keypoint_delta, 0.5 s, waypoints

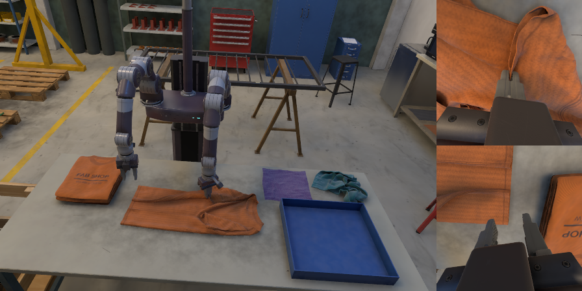R -385 977 1067, 0 100 0, -99 0 -13, 43. L -3 1095 1082, 0 100 0, 86 0 50, 4. Base. Camera 1952, 3 58 81, 100 -5 0

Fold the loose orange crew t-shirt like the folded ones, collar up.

R500500500 L533434516499499507499499492 B500500500
